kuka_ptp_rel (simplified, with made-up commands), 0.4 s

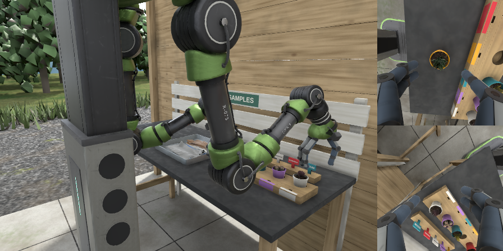R joints 7 8 120 -14 -90 -163, 525 -298 987, 0 1 -100, -88 48 0, 79, tips 0 -49 145, 12 48 146, -12 47 147. L joints -31 -7 126 -21 -84 -151, 418 67 929, 0 0 -100, 100 5 0, 83, tips 0 51 145, 12 -50 147, -12 -49 147. Torso joints 654. Base. Camera -288 -658 1320, 58 78 -25, 80 -60 -1

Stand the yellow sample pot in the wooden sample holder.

R: GRIP(79.4)
L: PTP_REL {A1 -0.01, A2 -0.09, A3 -0.18, A4 -0.02, A5 0.25, A6 0.11}
L: GRIP(83.7)
